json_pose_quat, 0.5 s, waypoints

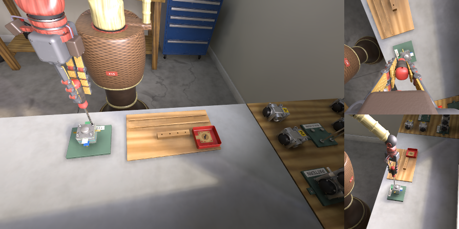R 589 -12 249, 2 0 -100, 98 -18 2, 30. Camera 952 172 601, -61 17 -77, 12 98 13
{"arm": {"position": [0.589, -0.012, 0.249], "rotation": [0.007, 0.768, 0.640, 0.007], "gripper": 0.030}}

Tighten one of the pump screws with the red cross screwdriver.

{"arm": {"position": [0.591, -0.012, 0.247], "rotation": [0.007, 0.997, 0.083, 0.004], "gripper": 0.022}}
